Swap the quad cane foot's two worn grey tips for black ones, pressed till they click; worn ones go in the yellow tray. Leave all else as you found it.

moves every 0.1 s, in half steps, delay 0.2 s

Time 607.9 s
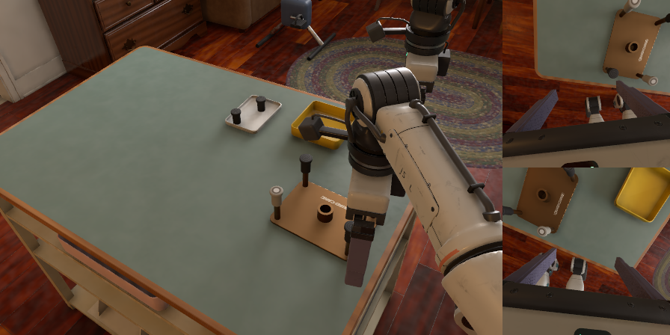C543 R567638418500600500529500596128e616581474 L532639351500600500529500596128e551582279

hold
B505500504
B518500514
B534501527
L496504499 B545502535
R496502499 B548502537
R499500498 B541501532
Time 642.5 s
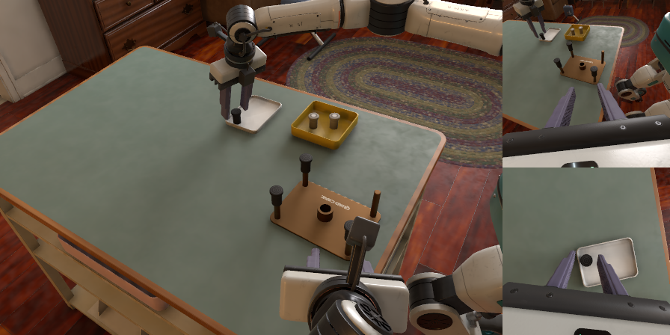C543 R478666477485597521581500559048e563597463 L521632340512564576599500484048e565595235

R500508498
hold
hold
R500500500500500500472
hold
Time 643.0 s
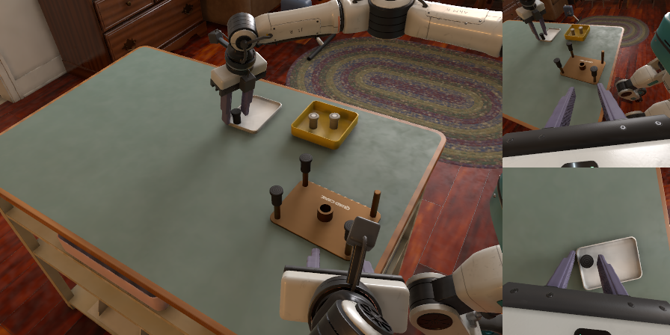C543 R478669477485597521581500559048e563598462 L521632340512564576599500484048e565595235

hold
hold
hold
hold
hold
hold
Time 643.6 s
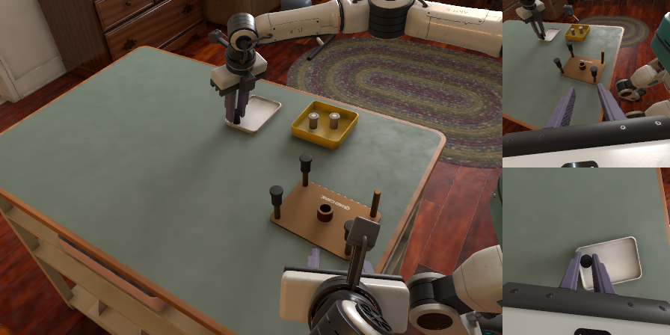C543 R478669477485597521581500559023e563598462 L521632340512564576599500484048e565595235

R505476495500500500496
R515454483
R537452458500504500500
R557464434500506500500
R567470426498508498500
R569470424498508498500
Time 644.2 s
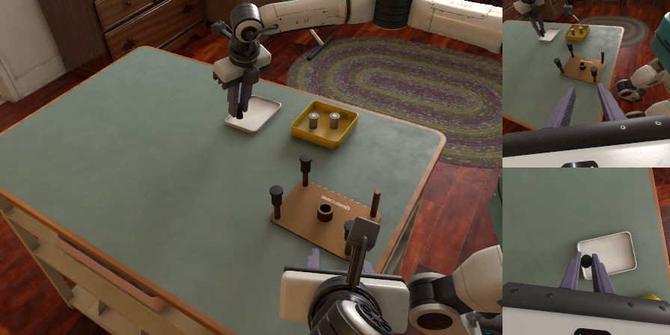C543 R484660470484596522582500557022e569592470 L521632340512564576599500484048e565595235

R569468422498508498500e519474517
R569468422499508496500e516470509
R569470424499506496500e509480504
R569470424500506498500e504482499
R567468422498508498500
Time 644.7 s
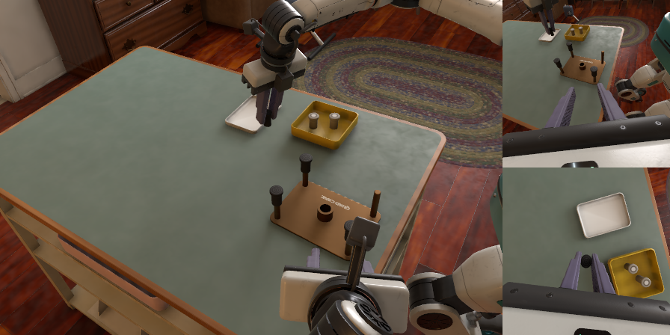C543 R502651449486596523586501552022e575586475 L521632340512564576599500484048e565595235

R566470420498508498500
R567470422500508498500
R567468422500508498500
R567468422500506498500
R569470422500506498500
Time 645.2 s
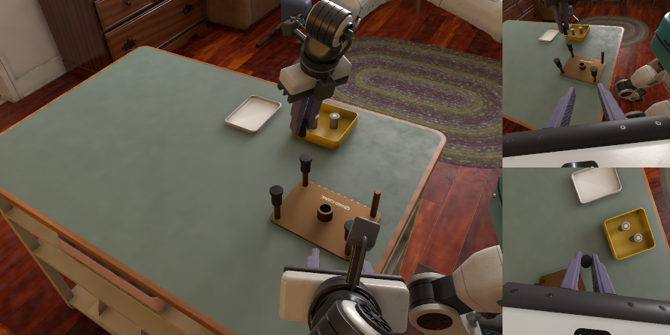C543 R520643428487596523589501546022e574580472 L521632340512564576599500484048e565596235

R568468420498508498500e482456461
R566468420498508498500e487440452
R568472420499508496500e484446446
R567478422499506496500
R555502435498506498500
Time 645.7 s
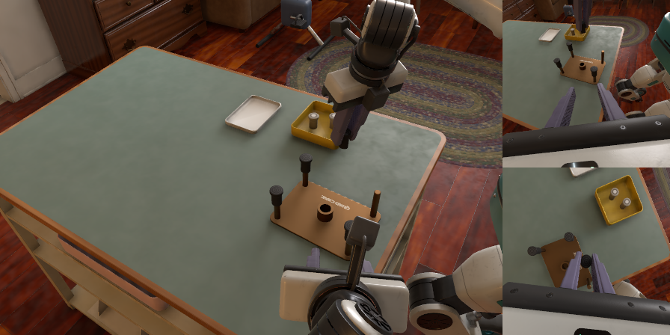C543 R538634407488596524592501540022e569568460 L521632340512564576599500484048e565595235

R542528451
R525538471
R510536488
R502522498
hold
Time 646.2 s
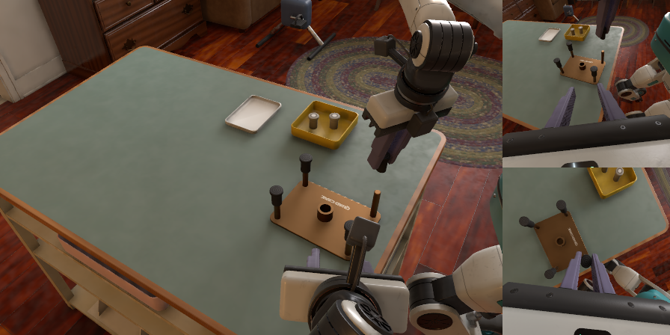C543 R550638394490597524593500536022e564568452 L521632340512564576599500484048e565595235

hold
hold
R500522498502502500500
R500542498
R498542498
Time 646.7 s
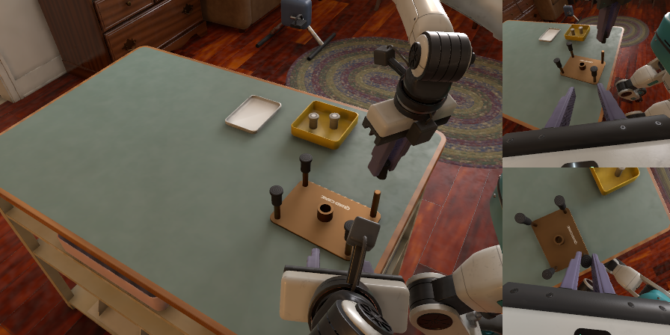C543 R550642393491597524593500536022e563569452 L521632340512564576599500484048e565595235

R500532498
R502524500
R500516500
R500514500
R500516500
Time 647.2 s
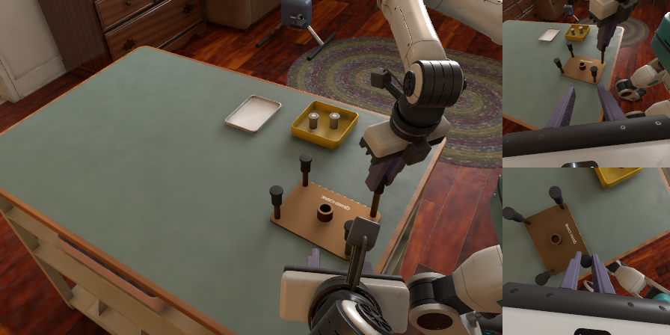C543 R550650393491596525593500536023e561574451 L521632340512564576599500484048e565595235

hold
hold
hold
R500504500500502500490
R500510500
R500516500
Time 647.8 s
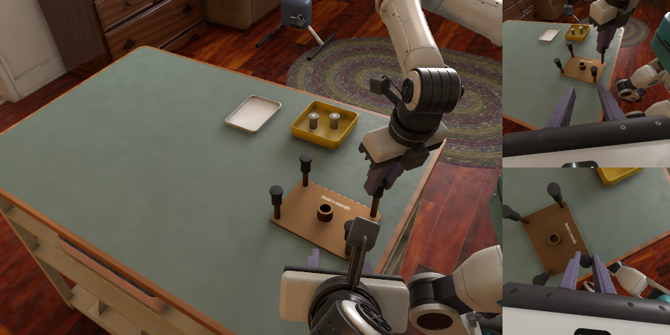C543 R550653393491597524593500536025e561575451 L521632340512564576599500484048e565595235

R500520500
R500524500
R500526500
R500530500e496510501
R500530500e497506496
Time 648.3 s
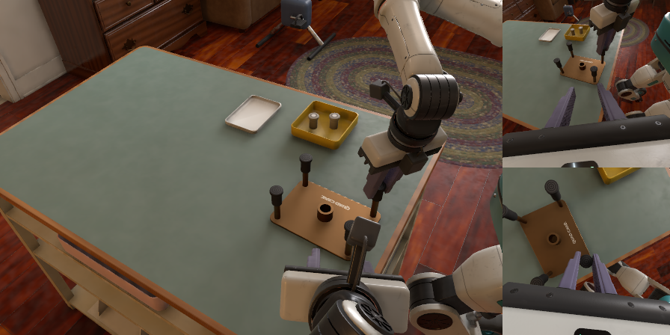C543 R550655393490596525594500535025e560577450 L522632340512564576599500484048e565595235

Re498508500
hold
hold
hold
R500512500
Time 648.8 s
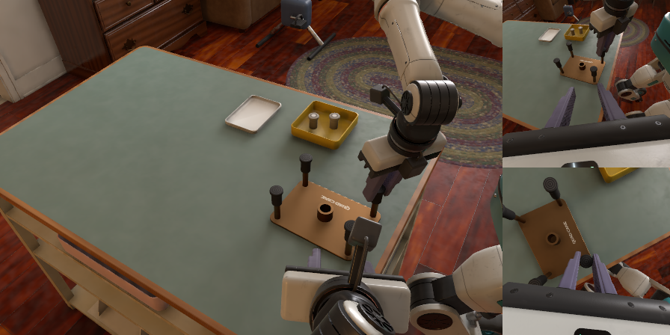C543 R550657393490596525594501535025e560576450 L522632340512564576599500484048e565596235

R500502500498498498523
R500500500
R500500500500500498500
hold
R500496500
R500478500
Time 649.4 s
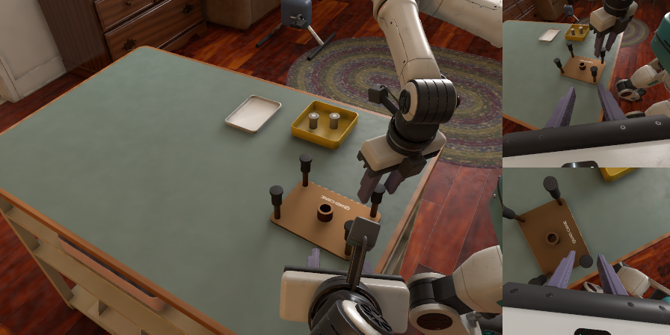C543 R550657393491597525594500535048e560576450 L521632340512564576599500484048e565596235

R500456500500500500504
R506434499
R514424497500500500512
R524428495
R530438496500500500506
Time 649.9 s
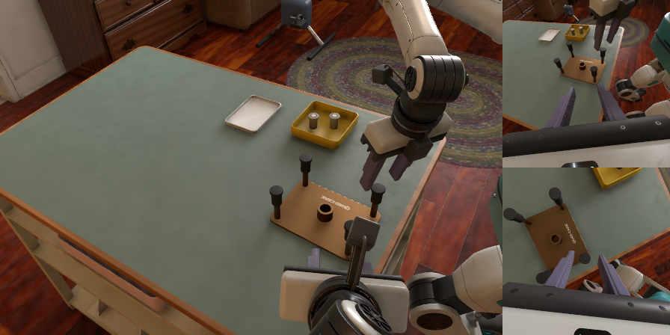C543 R551643393491597524594500535064e563570451 L521632340512564576599500484048e565596235

R526454497
R520468498
R510484498
hold
hold
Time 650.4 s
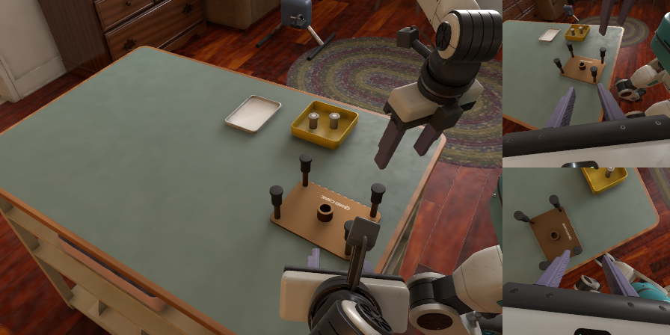C543 R557632392491597524594500535070e566564451 L521632340512564576599500484048e565596235

hold
hold
hold
hold
hold
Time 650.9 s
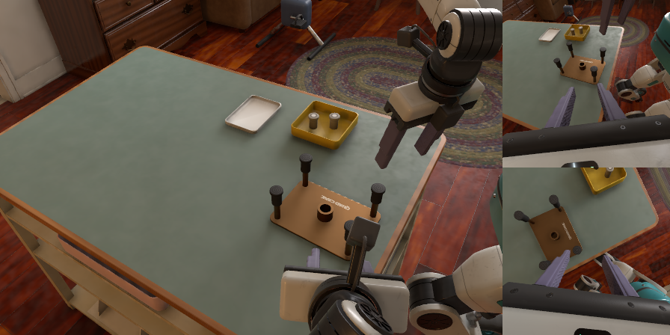C543 R557632392491597524594500535070e566564451 L521632340512564576599500484048e565596235

hold
hold
hold
hold
hold
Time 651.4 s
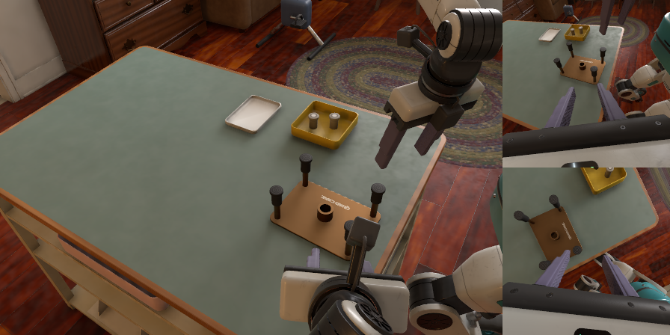C543 R557632392491597524594500535070e566564451 L521632340512564576599500484048e565596235

done
